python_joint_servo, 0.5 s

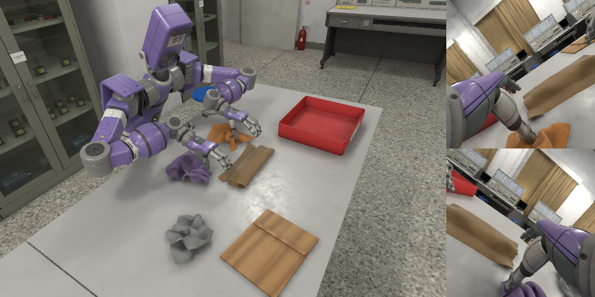R joints 109 64 -82 143 16 -79 83, 521 -170 859, 46 0 -89, 89 1 46, 96, tips 16 -10 124, 21 102 125, 4 104 126, -13 104 121. L joints 115 39 -90 138 15 -100 92, 515 63 859, 46 0 -89, -89 -1 -46, 96, tips 15 10 123, 21 -102 125, 4 -104 125, -13 -104 122. Torso joints 261. Base. Camera 1009 -853 1543, -45 67 -59, 84 54 -4
right.servo_j([1.898, 1.124, -1.430, 2.489, 0.274, -1.375, 1.450])
right.gripper.move(0.096)
right.move_thumb(0.016, -0.010, 0.124)
right.move_index(0.021, 0.102, 0.125)
right.move_middle(0.004, 0.104, 0.126)
right.move_ring(-0.013, 0.104, 0.121)
left.servo_j([2.011, 0.680, -1.563, 2.416, 0.261, -1.738, 1.612])
left.gripper.move(0.096)
left.move_thumb(0.015, 0.010, 0.123)
left.move_index(0.021, -0.102, 0.125)
left.move_middle(0.004, -0.104, 0.125)
left.move_ring(-0.013, -0.104, 0.122)
torso.move(0.261)
base.move(0.000, 0.000, 0.000)

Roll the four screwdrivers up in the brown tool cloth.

right.servo_j([2.039, 1.058, -1.334, 2.333, 0.663, -1.386, 1.287])
right.move_index(0.021, 0.103, 0.125)
right.move_middle(0.004, 0.104, 0.125)
left.servo_j([2.090, 0.669, -1.404, 2.271, 0.598, -1.670, 1.483])
left.move_index(0.021, -0.103, 0.125)
left.move_middle(0.004, -0.103, 0.126)
left.move_ring(-0.012, -0.104, 0.122)
